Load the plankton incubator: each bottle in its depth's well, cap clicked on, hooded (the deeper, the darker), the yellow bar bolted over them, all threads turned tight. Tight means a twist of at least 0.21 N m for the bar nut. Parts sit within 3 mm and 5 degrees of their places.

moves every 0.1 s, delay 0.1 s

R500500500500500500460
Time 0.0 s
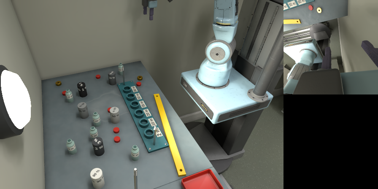C541 R515606518501600500465501594072e578520481

R492504495500500500460
R480510486500499500460
R469516478
R462519473500499501500
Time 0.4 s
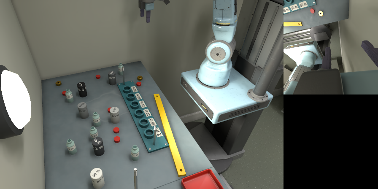C541 R507610513501600500464501593071e573521482

R458521471500498501500
R457522470500498501468
R458522471
R459521471499499501500
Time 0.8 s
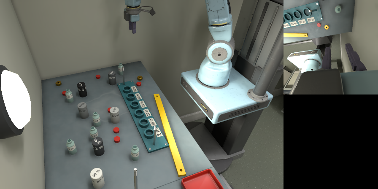C541 R489620500500600500462500593030e557526483

R458521471499498501500
R458522471500498501500
R457522470500498501500
R458521470
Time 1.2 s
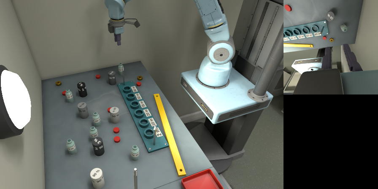C541 R471629488499600499459500591030e540534482

R458521471500499501500
R458521471500498501500
R458521471
R458522471499499501500
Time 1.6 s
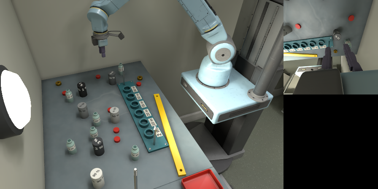C541 R452638475499600499457500591030e524546477

R458521471499499502500
R457522471500498502500
R458522470500498501500
R459522471
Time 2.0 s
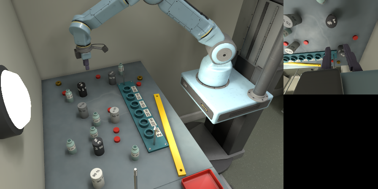C541 R434648462497600499455500589030e510562470

R461521473500499501500
R465520476500498501500
R469518479
R476520484
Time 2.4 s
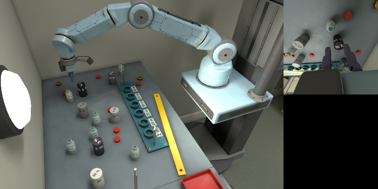C541 R419657451497600499454500589030e499584463

R485519490
R493510496
hold
hold
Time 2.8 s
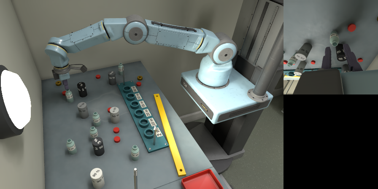C541 R415662449497600498454500589030e496593461

hold
R501508500
R502515501
R502517501499499500500
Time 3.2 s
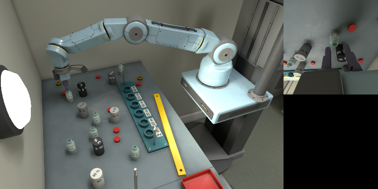C541 R416665449496600498454500589030e496594461

R500513500
R500508500500500500500
R499505501
hold
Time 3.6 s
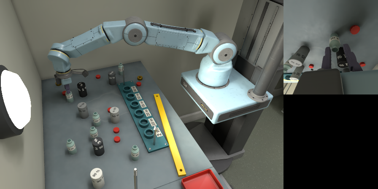C541 R416669449496600498453500588030e495595461

hold
hold
R500500500500500500483
hold
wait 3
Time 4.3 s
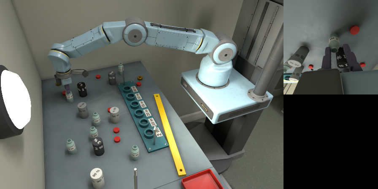C541 R415669449496600498453500588029e495596462

hold
hold
hold
R500497500500500500495
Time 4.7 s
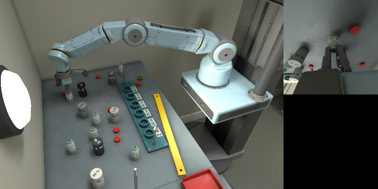C541 R415669449496600498453500588017e495596462

R501484499
R504470498
R514461492
R525460486500501500500
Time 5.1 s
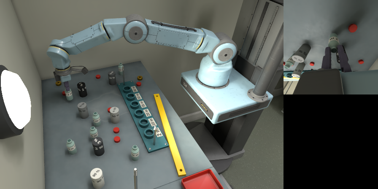C541 R417661449496600498453500588017e498586461

R535468480500502500500
R541479477
R545488474500501500500
R547493473500502500500
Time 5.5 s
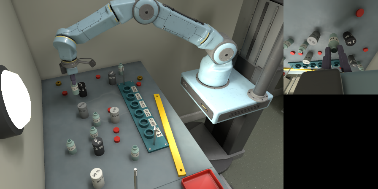C541 R432649440496600498455500589017e510564457

R547497473
R547499473500502499500
R547500473
R547500473500502500500
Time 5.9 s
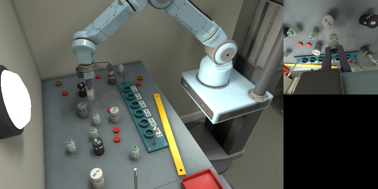C541 R453647428496600498458500591017e522551451

R547499473
R547499473500502499500
R547500473500502499500
R547500472
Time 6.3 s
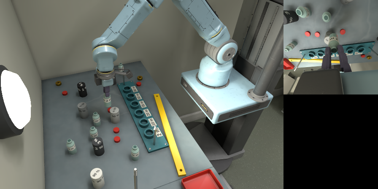C541 R473647416496600498460500592017e533543445

R547499473500501500500
R547500473500502500500
R547502473500502500500
R547506472500502499500
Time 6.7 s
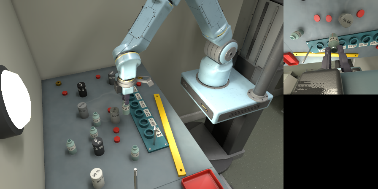C541 R493647405495600498463500593017e544538439

R544512474
R538519478500501500500
R525524485500501500500
R512524493
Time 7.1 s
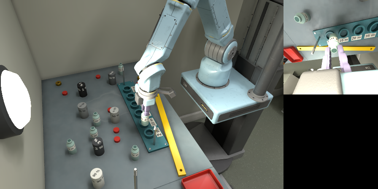C541 R511653394496600499465500594017e550539430

R503515499
hold
hold
hold
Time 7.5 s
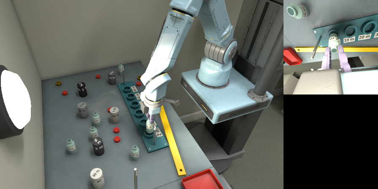C541 R513659394496600499465500594017e548540428

R499502500499500500500
R498505501
R498508501
R499509500
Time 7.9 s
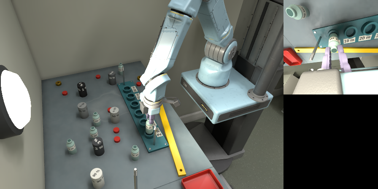C541 R512661394496600498465501594017e547542428

R500509500
R500510500
R500510500
R500508500
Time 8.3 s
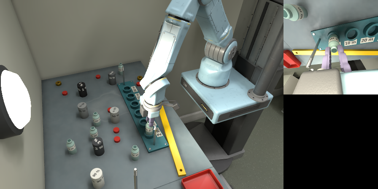C541 R512665394496600498465501594017e545544426

R500504500
hold
hold
R500501500499500500513
hold
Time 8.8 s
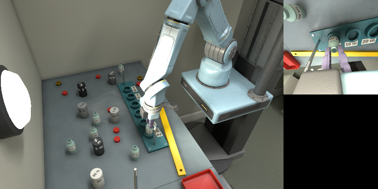C541 R512666394496600498465501594017e544545425

hold
hold
R500499499
R501497498
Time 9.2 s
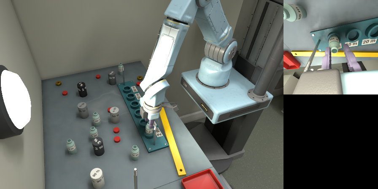C541 R512666394496600497465502594030e544544426

R496491497
R488484496500499500500
R474483494500497501500
R460489491500496501500
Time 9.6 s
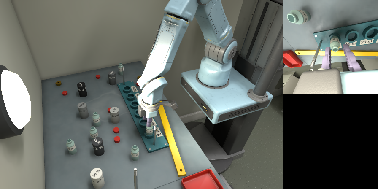C541 R507660392495600497463501593030e544543428

R450495488500495501500
R447498487500495502500
R448499487499495502500
R447499486499495502500
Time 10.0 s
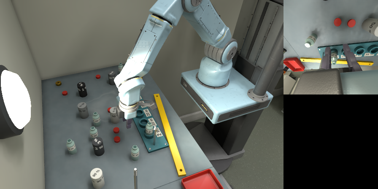C541 R485659386494600496456501590030e533552427

R446499487499495502500
R448499487499495502500
R447499487499495502500
R448500487499495502500
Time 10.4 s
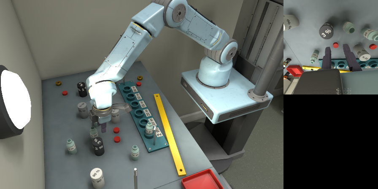C541 R462659381492600494449501586030e522565426

R452500488499495502500
R457501489500496502500
R462501490500497502500
R469505492499497501500
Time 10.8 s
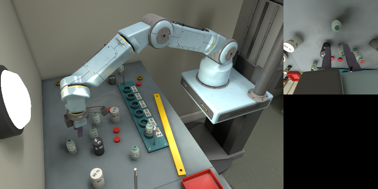C541 R443659376490599494444500583030e512583423

R478511495499498501500
R488509497
R495504498
hold
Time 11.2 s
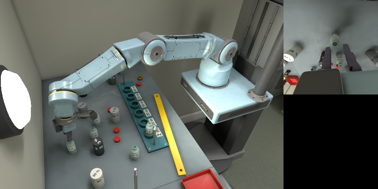C541 R437662374490599493442500582030e509594422

hold
R501506499
R502512499
R501515499
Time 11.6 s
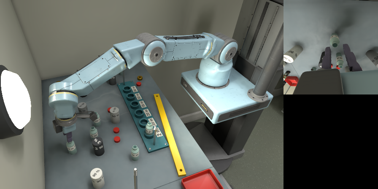C541 R437665374489599493442500582030e509595421

R500512500
R499509501
R499505502
R499502502
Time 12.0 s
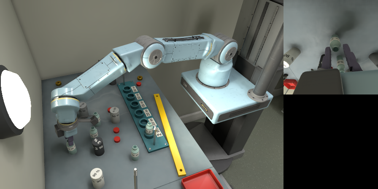C541 R437669374489599493442500582030e508597421

hold
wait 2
R500500500500500500484
hold
hold
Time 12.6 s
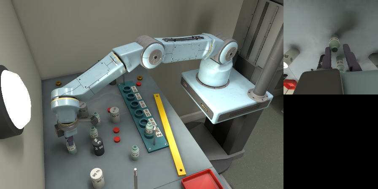C541 R437669375489599493443500582025e508597422

hold
R500500500500500500494
hold
R501492500
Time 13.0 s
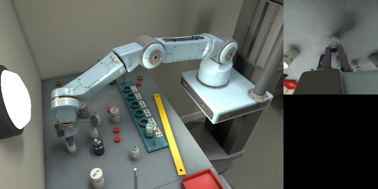C541 R437669375489599493443500582017e508597422

R501477501
R507463503
R516456508500501500500
R525460512500503500500
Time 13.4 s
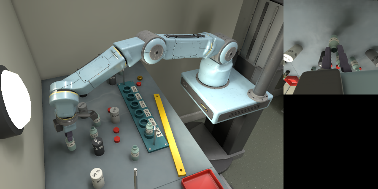C541 R439658375489599492443500582017e512584424

R532472515500503500500
R537484517500504500500e522450517
R541492519500504500500
R544497522500504499500
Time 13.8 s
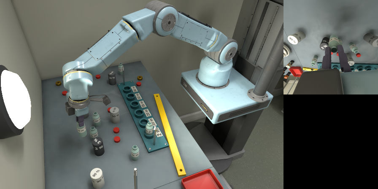C541 R453647382488599493448500585017e522561431

R547502522501505499500
R549505523501505499500
R550506523500505500500
R549507524500505500500
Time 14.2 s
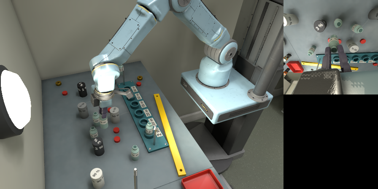C541 R473648392488599494454500589017e534547436

R549508524500505499500
R548508522501505499500
R547510522501505500500
R545512521500505500500
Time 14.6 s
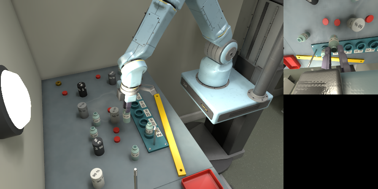C541 R494651402488599495461500592017e545538438

R534516516500504499500
R519517510
R508513503
hold
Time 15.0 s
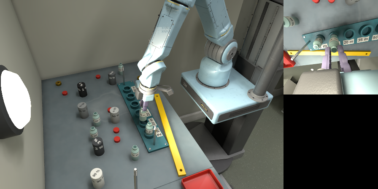C541 R507658408488599495465500594017e547537437

R500500500
hold
hold
R499502500499500500500
R499505501498500500500
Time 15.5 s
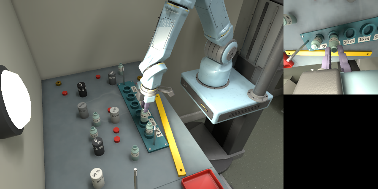C541 R507658408488599495465500594017e547537437

R499507501
R500508500
R500509500
R500511500
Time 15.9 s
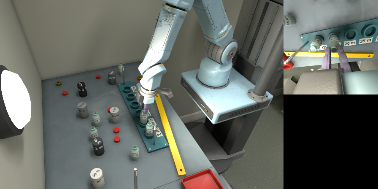C541 R507661408488599494465502594017e544539436

R500510500
R500508500
R500505500
hold
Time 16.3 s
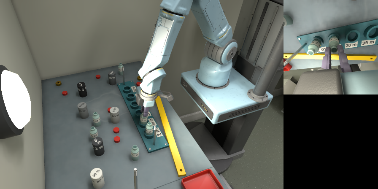C541 R507665408488599494465502594017e542541434

hold
R500500500500500500513
hold
hold
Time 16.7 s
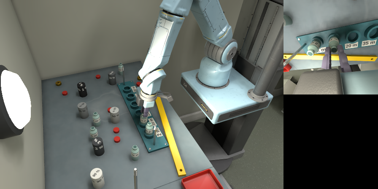C541 R507665408488599494465502594022e542541434

hold
hold
R501499499
R500496498
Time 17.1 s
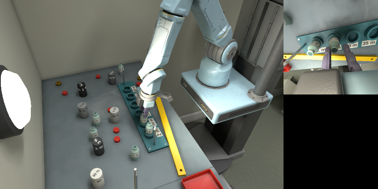C541 R507665408488599494465502594030e542541434

R493489499500500499500
R484483500
R469485502501500498500
R456491502502500497500
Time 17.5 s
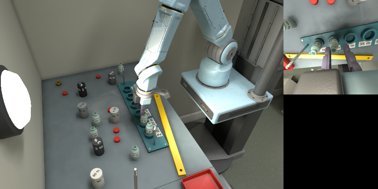C541 R500660408490599494465502594030e541540438

R448497502502500497500
R447498502502500497500
R449499502502500496500
R449500502502500497500
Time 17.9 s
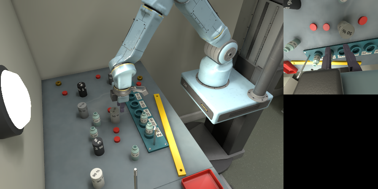C541 R478659409495600498465501594030e529549441

R448501503501501497500
R452502502501500497500
R464507502501500498500
R477511501501500499500
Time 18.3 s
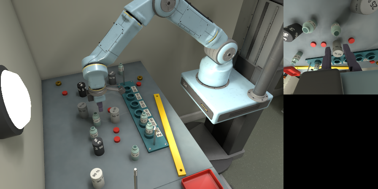C541 R458660410500600500465500594030e517561441

R490508500
R497503500
hold
hold
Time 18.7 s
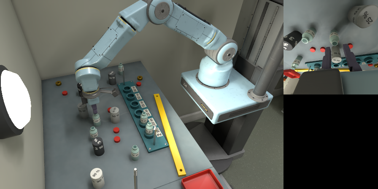C541 R455662410500600500465500594030e515564441

R500506500
R500512499
R500515499
R501512500
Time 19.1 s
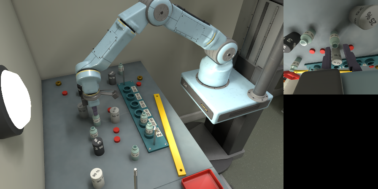C541 R455666410500600500465500594030e514566440

R500508501
R499505502
R499503502
hold
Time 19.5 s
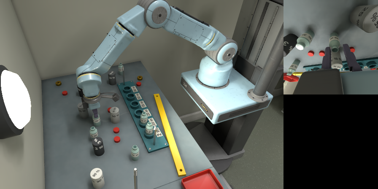C541 R455669410500600500465500594030e513567440

hold
R500500500500500500484
hold
hold
hold
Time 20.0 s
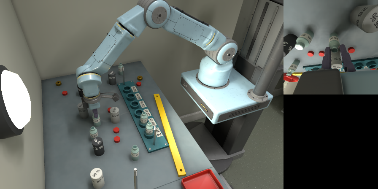C541 R455669410500600500465500594017e513567440

R500500500500500500495
hold
R500498500
R501485500
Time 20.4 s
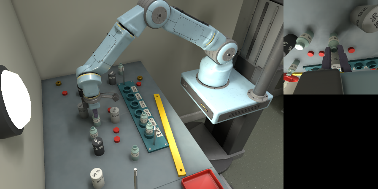C541 R455669410500600500465500594017e513567440

R502469500
R508457502
R516455504
R530465508
